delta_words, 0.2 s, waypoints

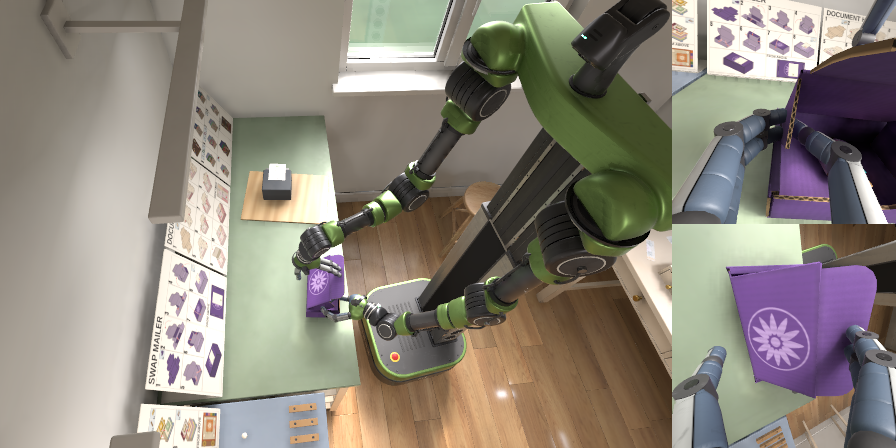R 17 1242 558, 36 93 1, 93 -36 1, 126, tips 0 -75 145, 12 74 146, -12 75 146. L 45 1307 459, -98 19 1, 0 -4 100, 0, tips 0 10 144, 12 -4 144, -12 -6 145. Base. Camera 1387, 5 85 52, 100 -6 0

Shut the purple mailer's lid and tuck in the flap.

R right 4 down 21 tipright 2t500500501i500499501m500498500 L left 1 down 2 tipaway 0t500485493i500517490m500509496
